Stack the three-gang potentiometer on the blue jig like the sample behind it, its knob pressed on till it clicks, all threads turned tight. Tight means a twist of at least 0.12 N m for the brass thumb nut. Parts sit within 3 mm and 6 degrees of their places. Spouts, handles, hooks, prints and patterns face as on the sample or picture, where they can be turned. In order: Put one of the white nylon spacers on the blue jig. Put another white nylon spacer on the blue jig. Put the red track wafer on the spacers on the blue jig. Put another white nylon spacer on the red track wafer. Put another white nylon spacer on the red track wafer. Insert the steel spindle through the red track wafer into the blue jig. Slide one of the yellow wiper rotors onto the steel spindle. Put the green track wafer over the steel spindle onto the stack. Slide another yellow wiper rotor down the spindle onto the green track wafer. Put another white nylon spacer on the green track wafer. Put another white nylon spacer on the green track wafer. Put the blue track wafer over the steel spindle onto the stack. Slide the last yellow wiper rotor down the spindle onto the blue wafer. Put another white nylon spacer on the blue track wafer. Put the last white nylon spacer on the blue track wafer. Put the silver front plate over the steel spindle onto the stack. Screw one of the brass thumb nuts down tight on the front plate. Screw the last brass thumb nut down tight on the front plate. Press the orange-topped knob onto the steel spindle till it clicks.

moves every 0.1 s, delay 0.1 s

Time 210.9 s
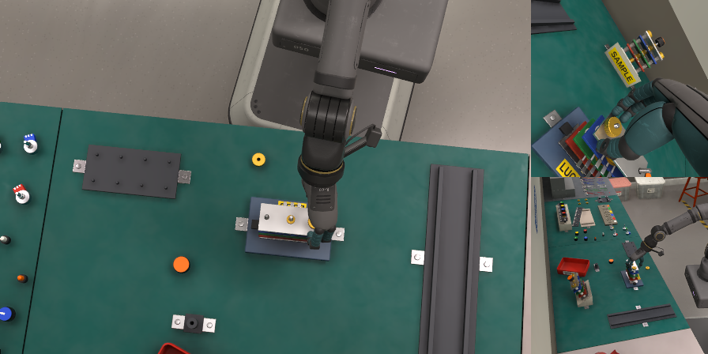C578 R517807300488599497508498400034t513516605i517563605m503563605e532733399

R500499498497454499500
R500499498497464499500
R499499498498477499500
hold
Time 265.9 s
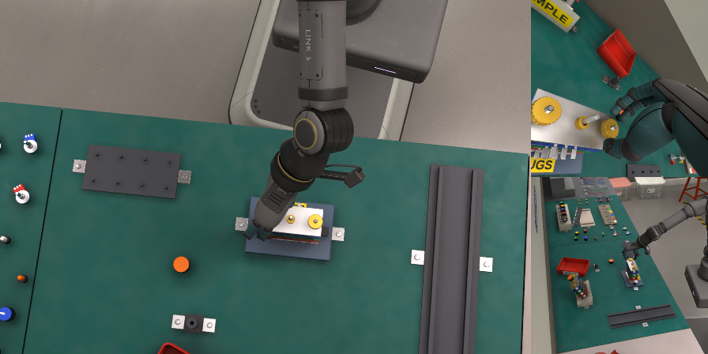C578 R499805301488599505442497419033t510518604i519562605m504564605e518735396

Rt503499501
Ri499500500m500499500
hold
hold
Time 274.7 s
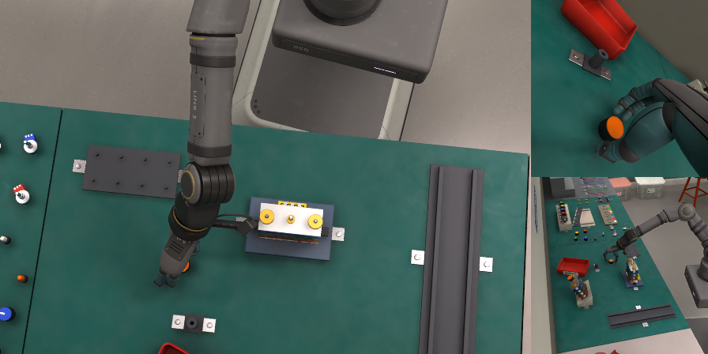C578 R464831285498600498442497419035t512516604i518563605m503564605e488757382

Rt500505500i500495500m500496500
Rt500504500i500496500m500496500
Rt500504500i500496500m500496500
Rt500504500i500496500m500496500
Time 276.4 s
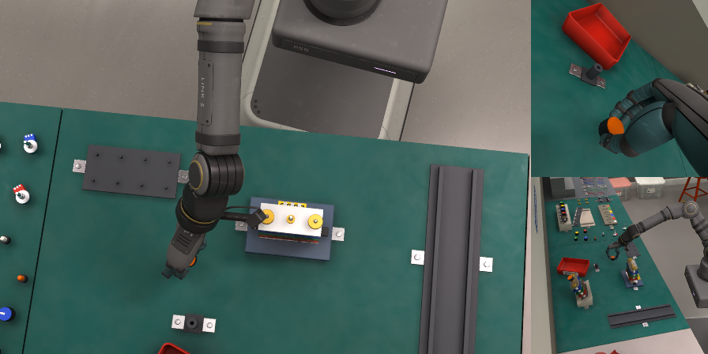C578 R470819288498600497442497419021t513523604i518556605m503557605e493749388

R550455522
R552457522
R553458523
R553461523
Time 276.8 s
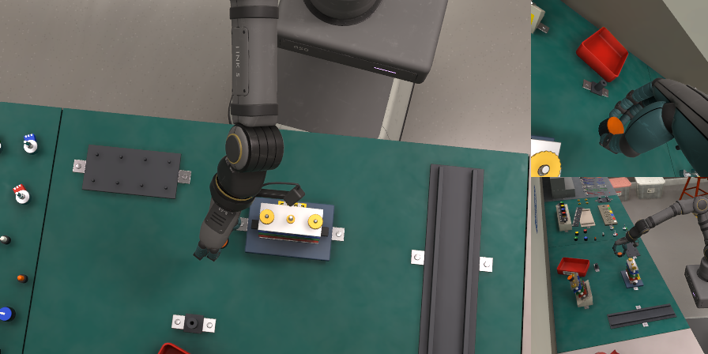C578 R485806294498600497442496419021t513523604i518556605m503557605e503740396

R551464522
R546473520
R538481516
R526490511
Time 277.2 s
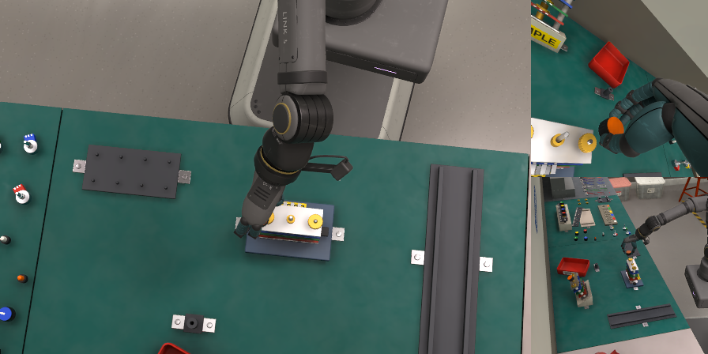C578 R498796300498600497442496419021t513523604i518556605m503557605e513735401

hold
hold
hold
hold
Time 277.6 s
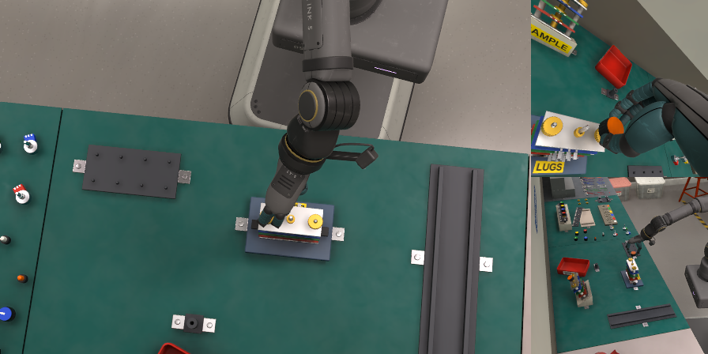C578 R505794302498600497442496419021t513523604i518556605m503557605e517734404

hold
R504503497498500501500
R508506494496500503500
R510509493494500504500
R509510494495500504500
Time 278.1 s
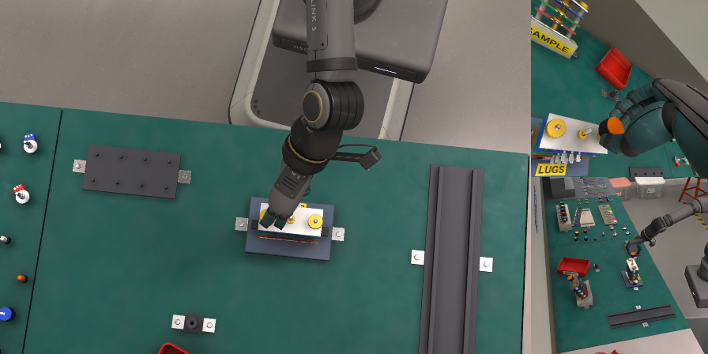C578 R506795301496600494442493419021t513523604i518556605m503557605e520733403

R506510496
R503509497498500501500
R501507498
R500506499m501494498
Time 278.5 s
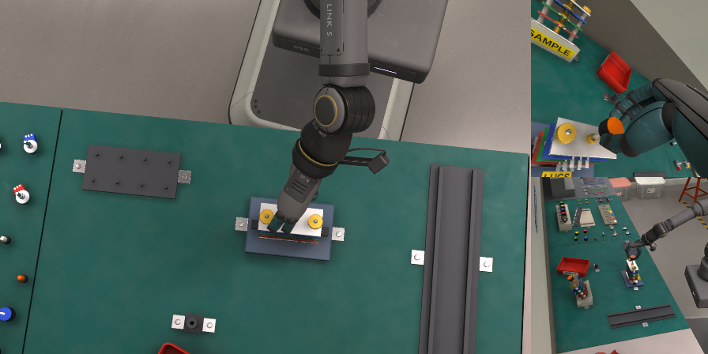C578 R508798300494599491442489419021t513523604i518556605m503557605e524733402

R500505499
R500506500
R500506500
R499507500
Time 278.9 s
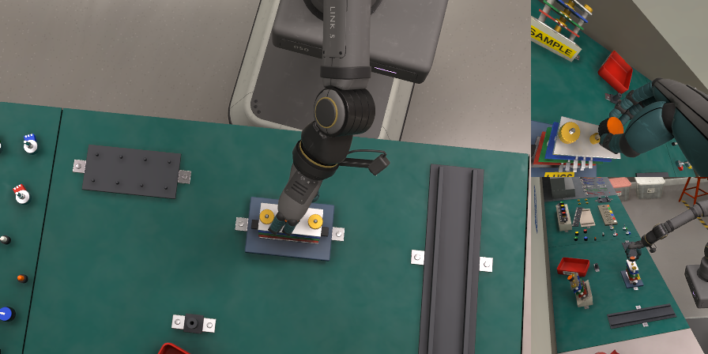C578 R508799300494599491442489419021t513523604i518556605m504557605e526732402

R499507500
R500507500
R500505499
hold
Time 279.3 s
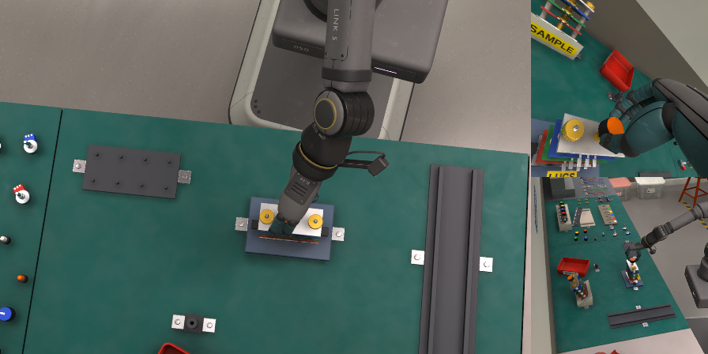C578 R508801300494599491442489419021t513523604i518556605m504557605e530732401

Re507500499
hold
hold
R499500500
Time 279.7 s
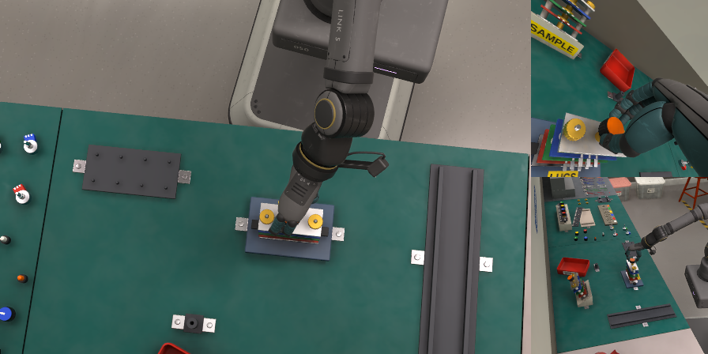C578 R508802300494599491442489419021t513523604i518556605m504557605e532732401

hold
hold
Rt501509497i499494498m500496498
Rt500503499i500498499m500499499
